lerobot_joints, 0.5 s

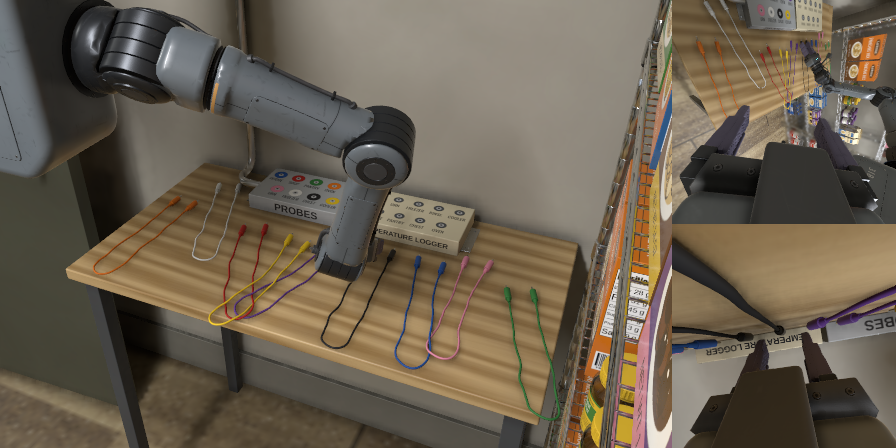R joints 46 64 -120 92 46 -25 -99, 461 -412 32, 87 2 -50, -3 100 0, 49. L joints 37 64 -24 136 -74 18 138, 350 145 373, 3 -73 -68, -32 -65 69, 94. Torso joints 568. Base. Camera -647 -811 844, 77 33 -54, 39 -92 0
{"right_j1.pos": 45.7, "right_j2.pos": 64.3, "right_j3.pos": -119.9, "right_j4.pos": 92.1, "right_j5.pos": 46.2, "right_j6.pos": -25.0, "right_j7.pos": -99.0, "right_grip.pos": 52, "left_j1.pos": 37.3, "left_j2.pos": 63.7, "left_j3.pos": -23.7, "left_j4.pos": 135.5, "left_j5.pos": -73.5, "left_j6.pos": 17.8, "left_j7.pos": 137.5, "left_grip.pos": 100, "t1.pos": 568.4, "forward.pos": 0.0, "left.pos": 0.0, "turn_left.pos": 0.0}

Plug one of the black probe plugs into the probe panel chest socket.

{"right_j1.pos": 43.9, "right_j2.pos": 61.8, "right_j3.pos": -119.4, "right_j4.pos": 88.6, "right_j5.pos": 46.9, "right_j6.pos": -25.1, "right_j7.pos": -97.6, "right_grip.pos": 24, "left_j1.pos": 37.3, "left_j2.pos": 63.7, "left_j3.pos": -23.6, "left_j4.pos": 135.5, "left_j5.pos": -73.5, "left_j6.pos": 17.8, "left_j7.pos": 137.5, "left_grip.pos": 100, "t1.pos": 568.5, "forward.pos": 0.0, "left.pos": -0.1, "turn_left.pos": 0.0}
